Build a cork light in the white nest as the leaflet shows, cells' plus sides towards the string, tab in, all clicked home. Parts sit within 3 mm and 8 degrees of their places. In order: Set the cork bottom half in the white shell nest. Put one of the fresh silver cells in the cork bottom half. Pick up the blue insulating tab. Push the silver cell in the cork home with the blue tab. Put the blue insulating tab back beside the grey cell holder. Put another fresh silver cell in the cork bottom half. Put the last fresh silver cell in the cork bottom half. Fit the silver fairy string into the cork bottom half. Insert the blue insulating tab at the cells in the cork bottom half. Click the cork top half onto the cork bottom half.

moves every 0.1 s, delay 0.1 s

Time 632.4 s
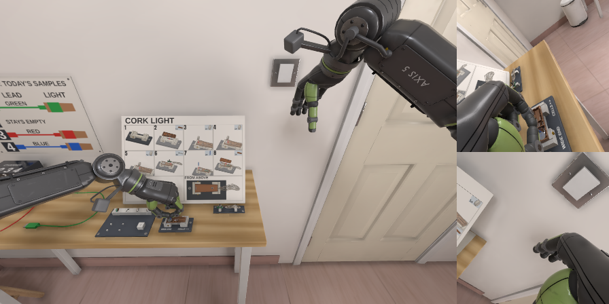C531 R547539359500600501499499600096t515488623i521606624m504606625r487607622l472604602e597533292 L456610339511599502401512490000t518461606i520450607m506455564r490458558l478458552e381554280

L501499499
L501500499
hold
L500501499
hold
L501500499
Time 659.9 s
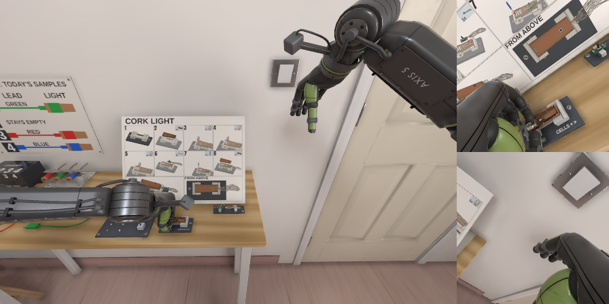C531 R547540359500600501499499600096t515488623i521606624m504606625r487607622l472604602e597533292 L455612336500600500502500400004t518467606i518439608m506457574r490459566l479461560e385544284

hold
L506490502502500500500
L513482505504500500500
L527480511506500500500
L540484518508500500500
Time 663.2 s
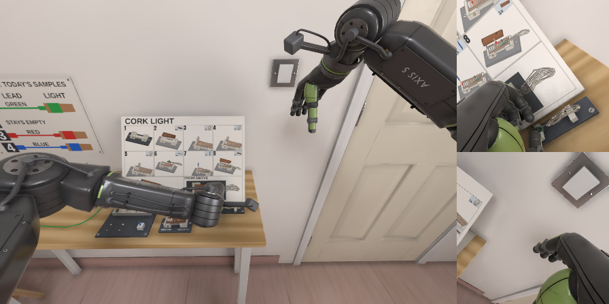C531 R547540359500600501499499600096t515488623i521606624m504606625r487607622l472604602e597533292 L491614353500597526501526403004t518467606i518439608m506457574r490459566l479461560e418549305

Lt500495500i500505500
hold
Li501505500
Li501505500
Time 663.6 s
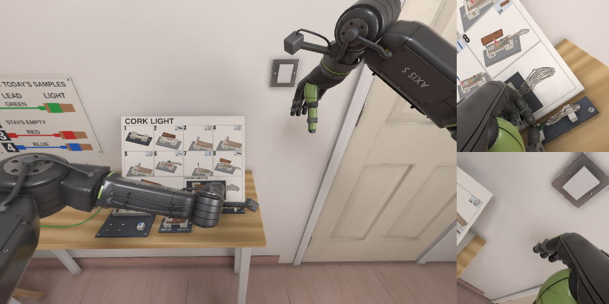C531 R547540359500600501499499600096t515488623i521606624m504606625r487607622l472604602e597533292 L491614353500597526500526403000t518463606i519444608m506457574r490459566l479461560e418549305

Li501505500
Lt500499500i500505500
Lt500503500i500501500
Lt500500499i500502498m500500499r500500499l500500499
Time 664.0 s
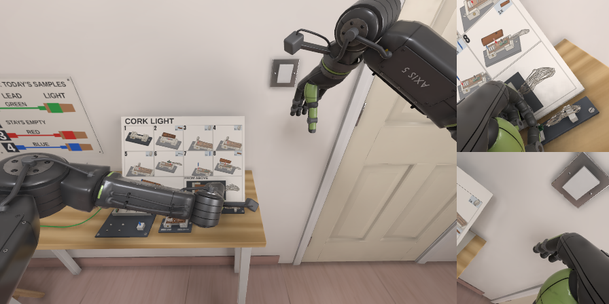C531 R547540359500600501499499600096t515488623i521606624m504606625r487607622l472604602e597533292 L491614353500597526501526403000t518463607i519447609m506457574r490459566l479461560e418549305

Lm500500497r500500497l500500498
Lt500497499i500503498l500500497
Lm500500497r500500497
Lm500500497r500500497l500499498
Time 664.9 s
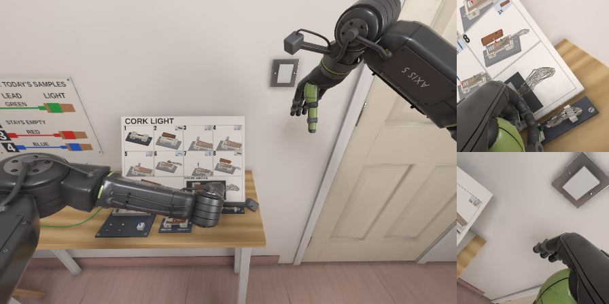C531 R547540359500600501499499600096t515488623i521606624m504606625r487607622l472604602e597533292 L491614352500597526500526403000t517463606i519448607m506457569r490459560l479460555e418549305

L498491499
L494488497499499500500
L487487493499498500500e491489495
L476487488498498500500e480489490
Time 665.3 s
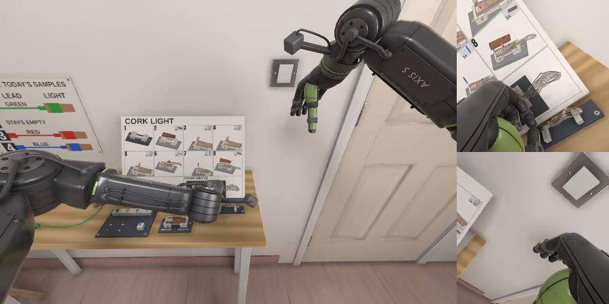C531 R547540358500600501499499600096t515488623i521606624m504606625r487607622l472604602e597533292 L487609351499597525502525403000t517463606i519448607m506457569r490459560l478460555e415546304

L465489484498497500500e468489484
L459492481497497500500
L457495480497497500500
L461498482497497500500
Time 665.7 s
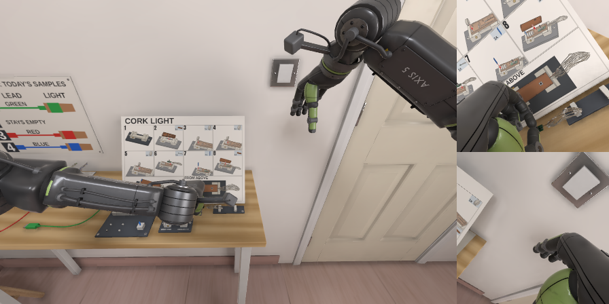C531 R547540359500600501499499600096t515488623i521606624m504606625r487607622l472604602e597533292 L472606344499598521506521403000t517463606i519448607m506457569r490459560l478460555e401543296

L468502485497497500500e474500481
L478506489498497500500e485501488
L487508493498498500500
L495505497
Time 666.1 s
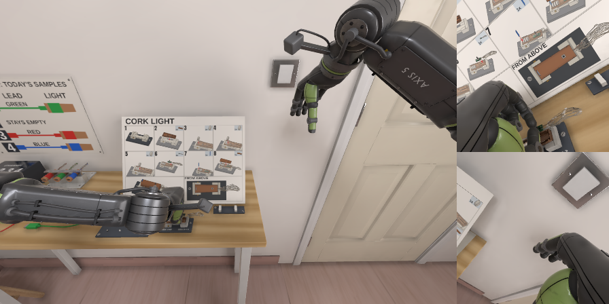C531 R547540359500600501499499600096t515488623i521606624m504606625r487607622l472604602e597533292 L461609339498598518510518402000t517463606i519448607m506457569r490459560l478460555e392544290

L498502499
L500500499
hold
hold
hold
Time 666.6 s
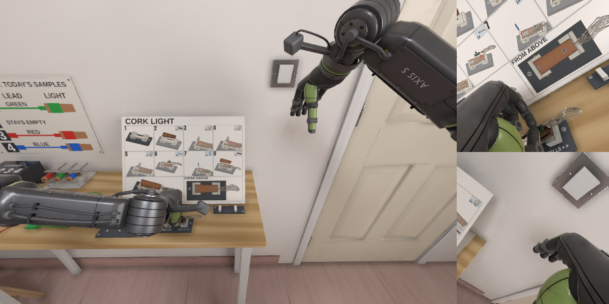C531 R547540359500600501499499600096t515488623i521606624m504606625r487607622l472604602e597533292 L461609339498598517510518402000t517463606i519448607m506457569r490459560l478460555e392544290

L500502500496499500500
L501505500493498500500
L501505500
L500502500498500500500
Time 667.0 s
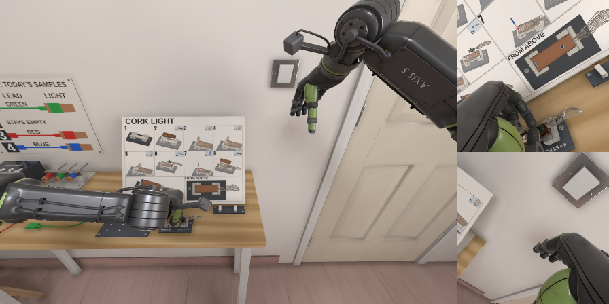C531 R547540359500600501499499600096t515488623i521606624m504606625r487607622l472604602e597533292 L462612339498599511512511401000t517463606i519448607m506457569r490459560l478460555e393544291

L500501500
hold
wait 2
L500499498
L500500498499499501500
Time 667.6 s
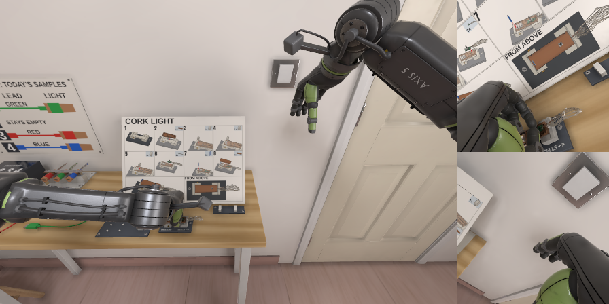C531 R547540359500600501499499600096t515488623i521606624m504606625r487607622l472604602e597533292 L462612339498599510512511401000t517463606i519448607m506457569r490459560l478460555e393545291

hold
L500500499
L500500499
L500501499
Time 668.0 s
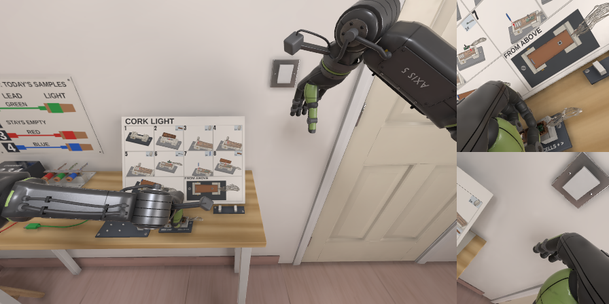C531 R547540359500600501499499600096t515488623i521606624m504606625r487607622l472604602e597533292 L462612339497600509512510401000t517463606i519448607m506457569r490459560l478460555e394545291

L500502499
L499502499
L499503499
L500504499
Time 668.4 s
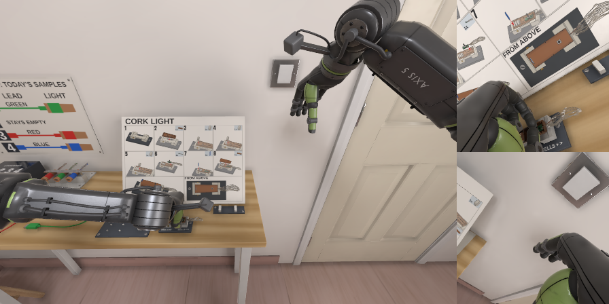C531 R547540359500600501499499600096t515488623i521606624m504606625r487607622l472604602e597533292 L462613339497599510512510401000t517462606i519448607m506457569r490459560l478460555e394545292

Lt501498499i500501500
hold
L500502499
L500500499
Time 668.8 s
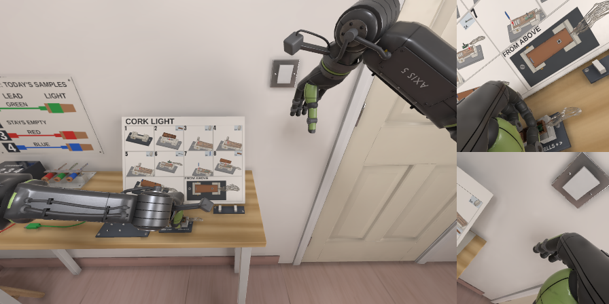C531 R547540359500600501499499600096t515488623i521606624m504606625r487607622l472604602e597533292 L462613339497599510513510401000t517462605i519448607m506457569r490459560l478460555e394545292

L500498499
L500497499
hold
hold
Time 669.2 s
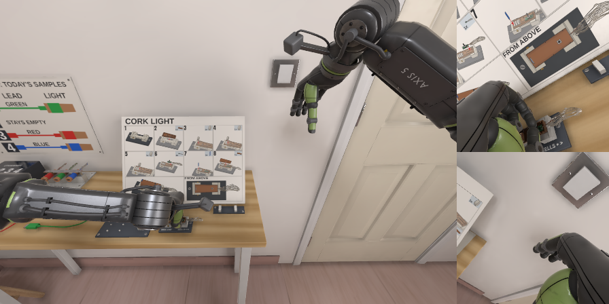C531 R547540359500600501499499600096t515488623i521606624m504606625r487607622l472604602e597533292 L462613339497600509512510401000t518463606i519448608m506457569r490459560l478460555e394545292

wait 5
L501498499
L501497499
hold
L500498499
hold
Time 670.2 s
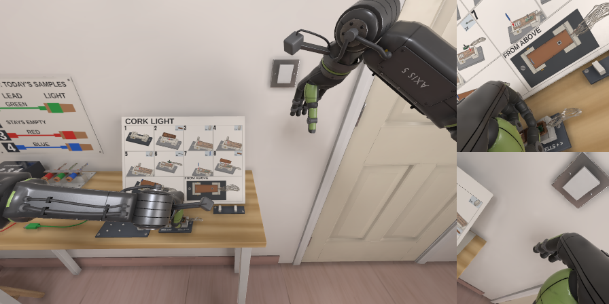C531 R547540359500600501499499600096t515488623i521606624m504606625r487607622l472604602e597533292 L462612339497600509512510401000t518463606i519448608m506457569r490459560l478460555e394545292

hold
Lt500499500
Lt500501500i500501500
Lt500502500i500498500
Lt500504500i499495500
Lt500506500i499491499m500500501r500500501l500500501
Lt500503500m500500502r500500502l500500502
Li500496500m500500504r500500503l501501503
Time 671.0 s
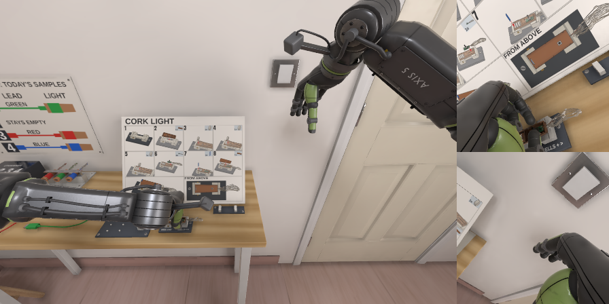C531 R547540359500600501499499600096t515488623i521606624m504606625r487607622l472604602e597533292 L462612339497600509512510401005t518468606i518440608m506457569r490459561l478460556e394545292

Li500499500m500501503
Lm500500502r500500502l500500502
Lm500500502r500500502l500500502
Lt500500501l500500501
Lm500499502
Lr500501501
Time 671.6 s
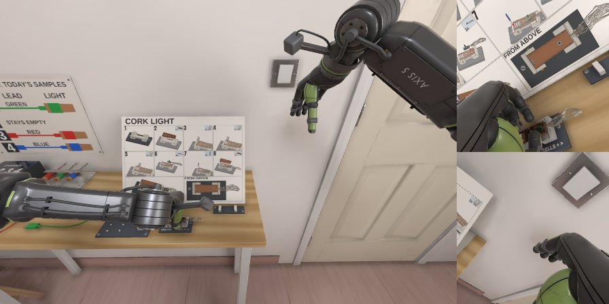C531 R547540359500600501499499600096t515488623i521606624m504606625r487607622l472604602e597533292 L462612339497600509512510401005t518467607i518439608m506457574r490459565l478461559e394545292

L500498499
L500496499
L499493499501504500500
L499492499501511499500e489495489
L497489499501520499500e480494480
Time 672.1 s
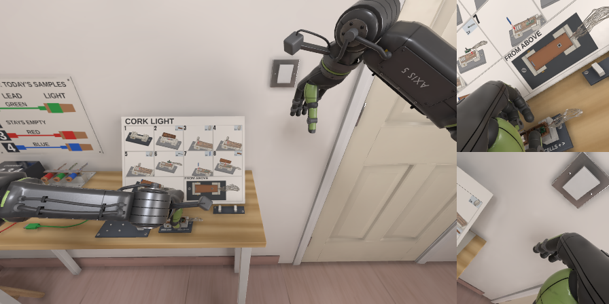C531 R547540359500600501499499600096t515488623i521606624m504606625r487607622l472604602e597533292 L462610339498599510505510401005t518467607i518439608m506456574r490460566l478461559e392543289

L492485498501529499500e471495469
L485484497501533500500
L478485496501532499500
L474487495501530499500e474497460
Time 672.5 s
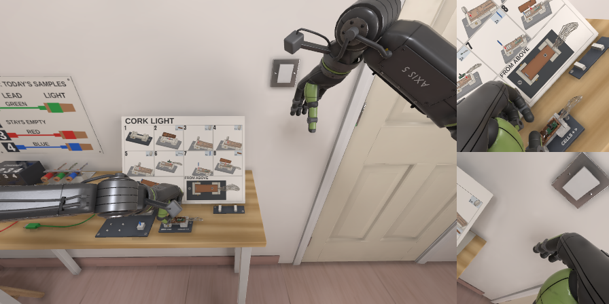C531 R547540359500600501499499600096t515488623i521606624m504606625r487607622l472604602e597533292 L456604338503599510462510408005t518467607i518439608m506456574r490460566l478461559e379542275

L474491496501526499500e481497467
L475495496501523499500
L475497496501522499500
L475500497501524500500e489521484
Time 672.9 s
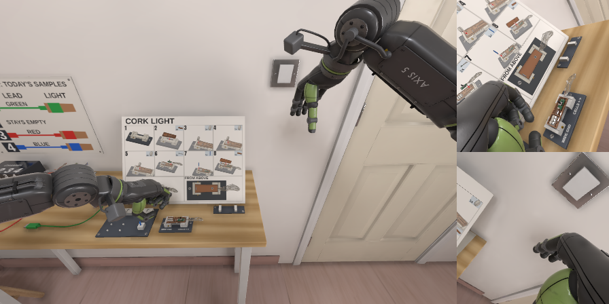C531 R547540359500600501499499600096t515488623i521606624m504606625r487607622l472604602e597533292 L445602337507599509433511427005t518467607i518439608m506456574r490460566l478461559e372544262

L476503497501526500500e493525492
L478505496501528500500e497520498
L483506497501531499500e502514508
L489508497500534499500
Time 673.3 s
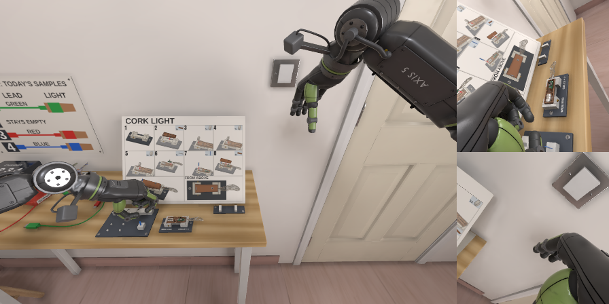C531 R547540359500600501499499600096t515488623i521606624m504606625r487607622l472604602e597533292 L436604336511599505409512460005t518467607i518439608m506456574r490460566l478461559e370552261

L495507498501529499500
L499505499501521499500
L501502500500511500500
L501500499500504501500
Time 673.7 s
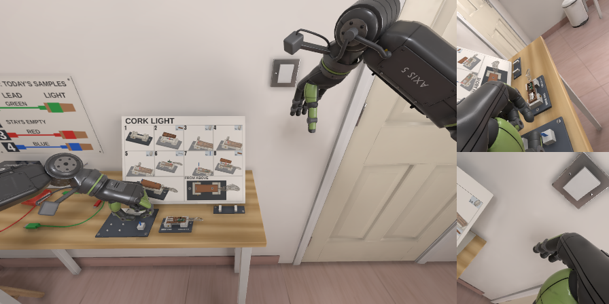C531 R547540359500600501499499600096t515488623i521606624m504606625r487607622l472604602e597533292 L434607335513599501401513491005t518467607i518439608m506456574r490460566l478461559e373555267

hold
L500499499
hold
hold
hold
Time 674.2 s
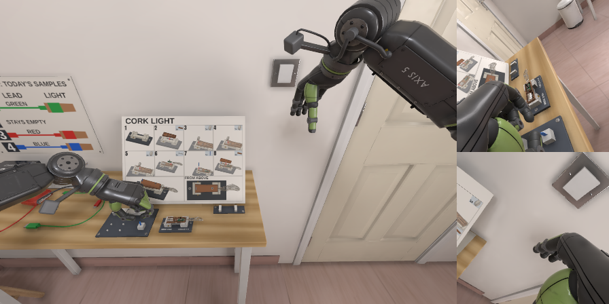C531 R547540359500600501499499600096t515488623i521606624m504606625r487607622l472604602e597533292 L434608335513599501401513491005t518467607i518439608m506456574r490460566l478461559e373555268

L501499499
hold
L502499499
hold
L501499499
hold
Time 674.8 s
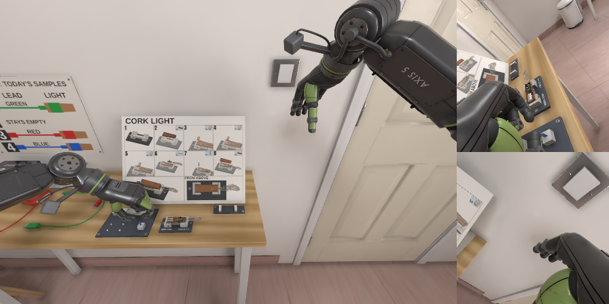C531 R547540359500600501499499600096t515488623i521606624m504606625r487607622l472604602e597533292 L435608335513599501401513491005t518467607i518439608m506456574r490460566l478461559e373555268

hold
L500505499
L499510499
L499511499
L500509499
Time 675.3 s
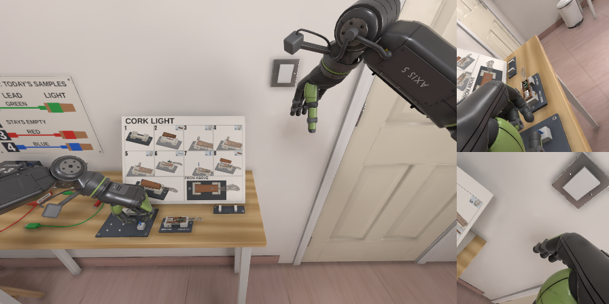C531 R547540359500600501499499600096t515488623i521606624m504606625r487607622l472604602e597533292 L434611335513599501401513491005t518467607i518439608m506456574r490460566l478461559e373556268

L501506499
L501504499
hold
hold
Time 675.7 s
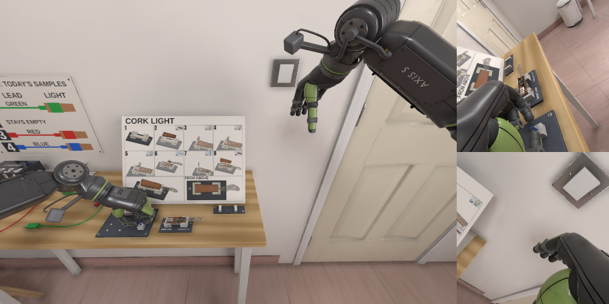C531 R547540359500600501499499600096t515488623i521606624m504606625r487607622l472604602e597533292 L434614335513599501401513491005t518467607i518439608m506456574r490460566l478461559e373557268

Lt500495500i500505500
hold
hold
Li501505500
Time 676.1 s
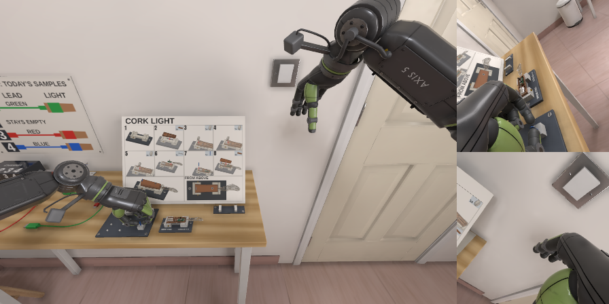C531 R547540359500600501499499600096t515488623i521606624m504606625r487607622l472604602e597533292 L434614335513599501401513491000t518463607i518443608m506456574r490460566l478461559e373557268

Li501505500
Lt500499500i501505500
Lt500498500
Lt500496500
